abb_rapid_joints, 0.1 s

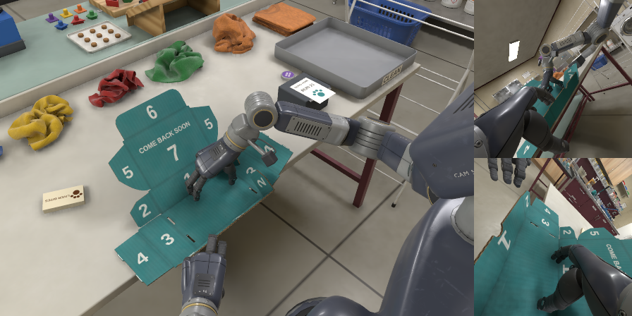R joints 26 69 -66 84 73 -73 -25, 543 -20 820, 14 -4 -99, 32 95 1, 83, tips 15 -2 124, 24 96 125, 7 96 125, -10 40 66, -21 39 59. L joints 108 -9 -70 135 68 -103 -55, 363 142 847, 44 -41 -80, -50 63 -59, 83, tips 15 3 124, 24 -96 125, 6 -96 125, -10 -41 66, -22 -40 60. Torso joints 410. Base. Camera 37 407 1555, 51 -51 -69, -71 -71 0
T_ROB_R: MoveAbsJ [25.9,69.2,-65.5,84.0,72.8,-72.9,-24.8], vmax, fine, tool0;
T_ROB_R: g_MoveTo 83.0;
T_ROB_R: Set_thumb [15.0,-2.1,124.3];
T_ROB_R: Set_index [24.1,96.2,125.3];
T_ROB_R: Set_middle [6.5,95.7,125.5];
T_ROB_R: Set_ring [-9.5,40.0,66.3];
T_ROB_R: Set_little [-21.4,39.0,59.2];
T_ROB_L: MoveAbsJ [107.9,-9.4,-70.0,135.0,67.8,-103.0,-55.2], vmax, fine, tool0;
T_ROB_L: g_MoveTo 83.4;
T_ROB_L: Set_thumb [15.3,2.5,124.5];
T_ROB_L: Set_index [24.0,-95.6,125.3];
T_ROB_L: Set_middle [6.2,-96.0,125.3];
T_ROB_L: Set_ring [-9.5,-40.6,66.1];
T_ROB_L: Set_little [-21.6,-39.6,59.7];
Set_torso [409.5];
Set_base [0.0,0.0,0.0];

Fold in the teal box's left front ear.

T_ROB_R: MoveAbsJ [25.9,67.7,-66.5,83.5,71.8,-71.6,-25.6], vmax, fine, tool0;
T_ROB_R: g_MoveTo 83.1;
T_ROB_R: Set_thumb [15.0,-2.1,124.4];
T_ROB_R: Set_index [24.0,96.3,125.2];
T_ROB_R: Set_middle [6.5,95.9,125.5];
T_ROB_R: Set_ring [-9.6,40.0,66.7];
T_ROB_R: Set_little [-21.3,39.1,59.2];
T_ROB_L: MoveAbsJ [103.3,-16.5,-54.6,130.6,68.8,-108.3,-65.3], vmax, fine, tool0;
T_ROB_L: g_MoveTo 83.5;
T_ROB_L: Set_thumb [15.1,2.6,124.5];
T_ROB_L: Set_index [23.9,-95.2,125.2];
T_ROB_L: Set_middle [6.2,-95.4,125.3];
T_ROB_L: Set_little [-21.4,-39.6,59.7];
Set_base [0.1,0.1,0.0];
